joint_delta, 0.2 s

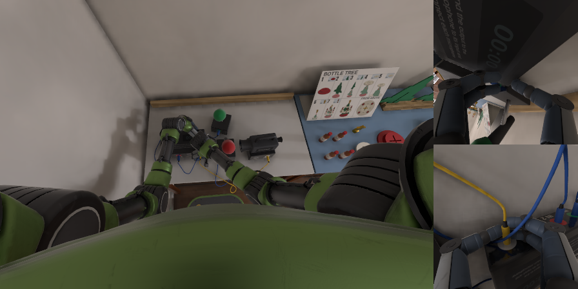R joints -40 7 69 -12 -87 -48, 390 67 28, -1 41 -91, 1 91 41, 3, tips 0 -11 126, 12 8 130, -12 10 131. L joints -9 4 76 11 -43 -145, 534 61 78, -2 -53 -85, 93 29 -21, 15, tips 0 17 131, 12 -15 130, -12 -15 131. Torso joints 784. Base. Camera 85 -4 984, 37 -3 -93, -9 -100 0

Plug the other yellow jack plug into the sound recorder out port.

R500499503503497499497t500518487i500485490m500483490 L498505483507500497509t500508505i500500500m500500500
